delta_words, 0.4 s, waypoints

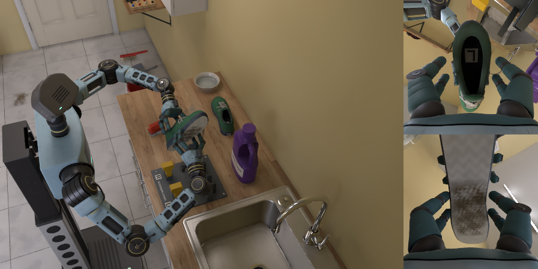R -52 1112 1000, -25 -25 94, -79 -51 -35, 65, tips 19 -42 131, 19 39 131, -19 42 131, -19 -45 131. L -95 1143 1052, 26 24 -94, 80 49 35, 84, tips 19 50 131, 19 -50 131, -19 -50 131, -19 51 131. Base. Camera 2325, 1 74 67, 100 -1 0

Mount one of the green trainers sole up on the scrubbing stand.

R right 8 up 54 near 28 tipnear 23 cw 8 tipleft 4 close 15t500527496i500460488m500459488r500543490 L left 11 up 11 away 40t500500500i500499500m500499500r500500500 B500500500
